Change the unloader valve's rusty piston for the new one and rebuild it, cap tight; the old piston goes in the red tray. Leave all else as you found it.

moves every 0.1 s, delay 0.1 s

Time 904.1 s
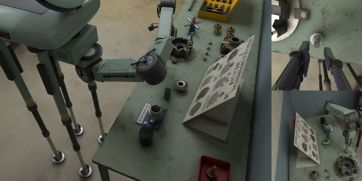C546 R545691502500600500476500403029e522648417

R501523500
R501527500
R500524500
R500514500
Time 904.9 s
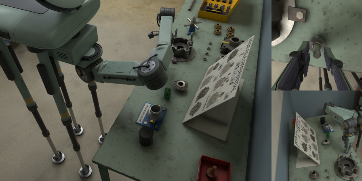C546 R545702502500600500476500403029e524653416

hold
hold
hold
hold
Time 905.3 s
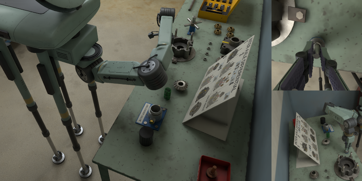C546 R546702502500600500476500403013e524653416

hold
hold
hold
hold
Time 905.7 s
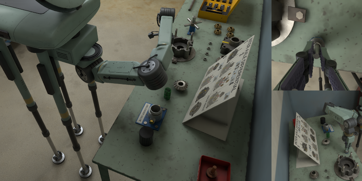C546 R546702502500600500476500403012e524653416

R500487500
R500473500
R500457498
R499451494
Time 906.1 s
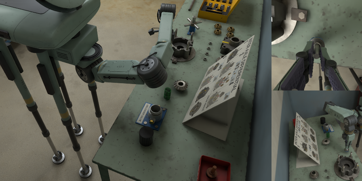C546 R545695502500600500476500403012e523651416

R497452482
R494463468
R492478454
R492492448
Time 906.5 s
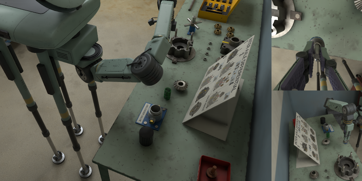C546 R544677493500600500476500403012e518645414

R491500445
R491502445e466514462
R491503445e455505463
R491503446e453503467
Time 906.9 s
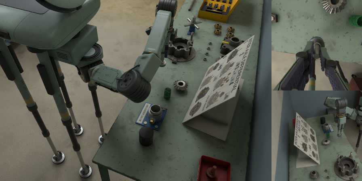C546 R540677471500600501476501403012e506651398

R490503444e448501469
R491503445e446498475
R491503444e446499479
R491502446e449500484
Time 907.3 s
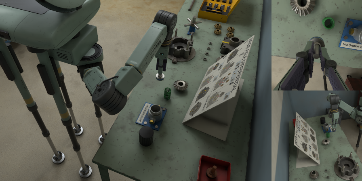C546 R536679448500600501476500403012e485652385

R491502445e449499488
R491502445e448495493
R491502448e458501494
R492502452e465501497
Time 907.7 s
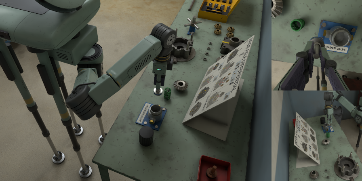C546 R532680429500600501476501403012e464652380

R493502460e470497500
R495501473e480496502
R498499486
hold
